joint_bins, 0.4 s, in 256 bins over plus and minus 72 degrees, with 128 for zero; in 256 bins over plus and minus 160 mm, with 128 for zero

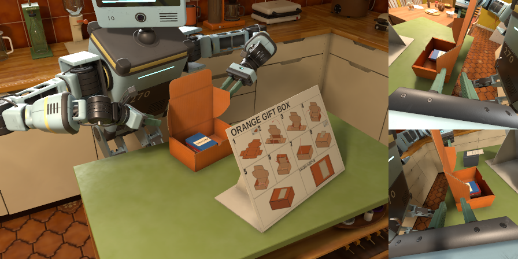R joints 124 79 -90 130 139 -49 -53, 379 -170 165, 2 87 -49, 100 -2 0, 34. L joints 126 75 -92 128 -40 49 -54, 390 159 165, -1 -87 -50, -100 1 0, 34. Torso joints 384. Base. Camera 1282 -754 762, -66 55 -51, 65 76 -2

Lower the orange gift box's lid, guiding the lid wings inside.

128 122 128 130 122 135 136 79 127 122 128 127 126 125 132 79 128 128 128 128
